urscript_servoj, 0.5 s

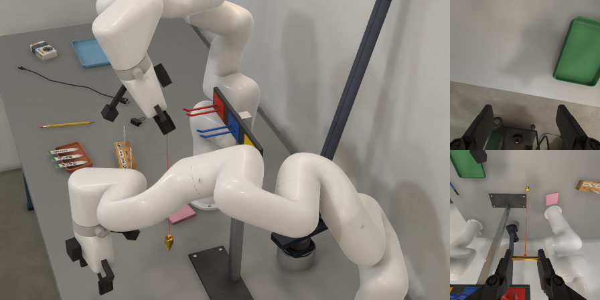R joints 14 -14 7 92 16 121 37, 306 -160 460, -38 7 -92, -19 -98 0, 38. L joints 35 32 8 83 -5 65 -136, 528 -74 166, 0 0 -100, 0 100 0, 89. Camera 945 985 1352, -46 -65 -60, -83 56 4
servoj([0.2394, -0.2438, 0.1229, 1.6062, 0.2706, 2.1089, 0.6409]) # right
rq_move(145) # right
servoj([0.6071, 0.5620, 0.1392, 1.4513, -0.0817, 1.1341, -2.3810]) # left
rq_move(0) # left

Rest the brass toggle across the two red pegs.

servoj([0.2636, -0.2484, 0.1939, 1.4245, 0.1651, 2.0902, 0.7085]) # right
rq_move(171) # right
